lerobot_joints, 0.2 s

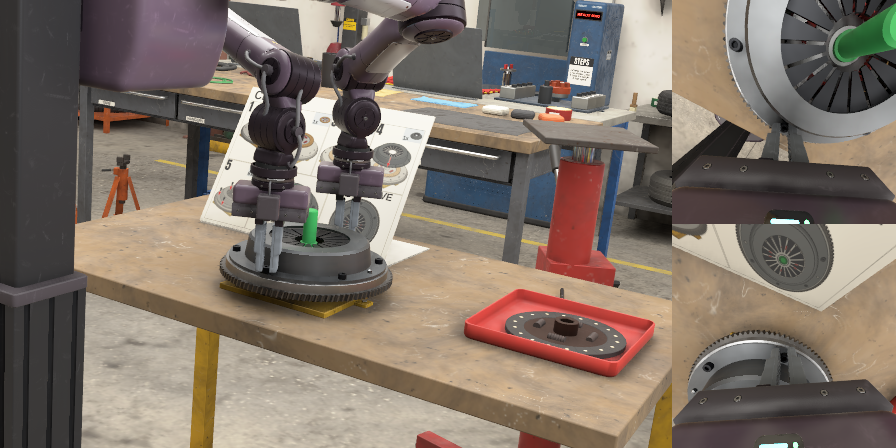R joints 82 17 -111 70 -65 0 -63, 530 -94 871, 0 0 -100, 47 -88 0, 10. L joints 77 -9 -112 91 -70 -13 39, 289 -103 870, -1 0 -100, 47 -88 0, 10. Torso joints 824. Base. Camera -868 -918 1296, 83 50 -24, 53 -84 9
{"right_j1.pos": 81.7, "right_j2.pos": 16.6, "right_j3.pos": -111.1, "right_j4.pos": 69.8, "right_j5.pos": -65.2, "right_j6.pos": 0.3, "right_j7.pos": -63.4, "right_grip.pos": 9, "left_j1.pos": 77.1, "left_j2.pos": -9.4, "left_j3.pos": -112.2, "left_j4.pos": 91.0, "left_j5.pos": -70.0, "left_j6.pos": -13.0, "left_j7.pos": 38.8, "left_grip.pos": 10, "t1.pos": 824.1, "forward.pos": 0.0, "left.pos": 0.0, "turn_left.pos": 0.0}

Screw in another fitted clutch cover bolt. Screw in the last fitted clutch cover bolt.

{"right_j1.pos": 78.8, "right_j2.pos": 17.6, "right_j3.pos": -105.2, "right_j4.pos": 68.7, "right_j5.pos": -69.1, "right_j6.pos": -3.6, "right_j7.pos": -39.7, "right_grip.pos": 0, "left_j1.pos": 80.6, "left_j2.pos": -10.5, "left_j3.pos": -115.1, "left_j4.pos": 92.5, "left_j5.pos": -67.0, "left_j6.pos": -10.5, "left_j7.pos": 14.8, "left_grip.pos": 0, "t1.pos": 821.6, "forward.pos": 0.0, "left.pos": 0.0, "turn_left.pos": 0.0}
